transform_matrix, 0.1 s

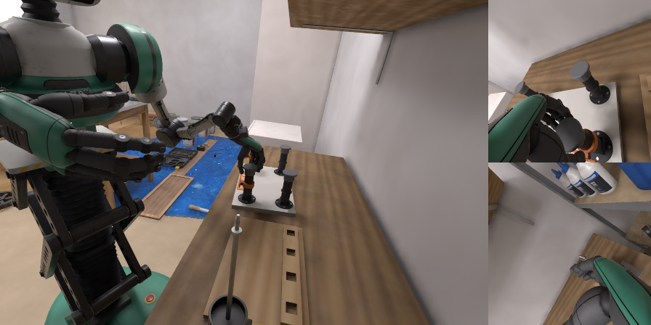R 459 -52 410, 17 99 -3, 91 -17 -39, 96, tips 15 -12 123, 21 106 124, 4 106 125, -13 107 122, -28 104 102. L 359 403 143, 0 0 -100, -44 -90 0, 48, tips 15 -15 124, 21 -78 125, 4 -78 125, -12 -79 122, -28 -81 109. Base. Camera 748 -215 503, -51 75 -42, 80 59 9
right matrix: 0.386 0.907 0.169 0.459 -0.042 -0.166 0.985 -0.052 0.922 -0.387 -0.026 0.410; gripper: 0.096; thumb: 0.015 -0.012 0.123; index: 0.021 0.106 0.124; middle: 0.004 0.106 0.125; ring: -0.013 0.107 0.122; little: -0.028 0.104 0.102
left matrix: 0.896 -0.443 0.004 0.359 -0.443 -0.896 0.000 0.403 0.003 -0.002 -1.000 0.143; gripper: 0.048; thumb: 0.015 -0.015 0.124; index: 0.021 -0.078 0.125; middle: 0.004 -0.078 0.125; ring: -0.012 -0.079 0.122; little: -0.028 -0.081 0.109
base: 0.000 0.000 0.000

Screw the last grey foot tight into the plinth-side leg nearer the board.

right matrix: 0.385 0.907 0.169 0.459 -0.042 -0.166 0.985 -0.052 0.922 -0.387 -0.025 0.410
left matrix: 0.897 -0.443 0.004 0.359 -0.443 -0.897 0.001 0.403 0.003 -0.002 -1.000 0.143; gripper: 0.046; thumb: 0.015 -0.017 0.124; index: 0.021 -0.076 0.125; middle: 0.004 -0.076 0.125; ring: -0.012 -0.076 0.122; little: -0.028 -0.079 0.109
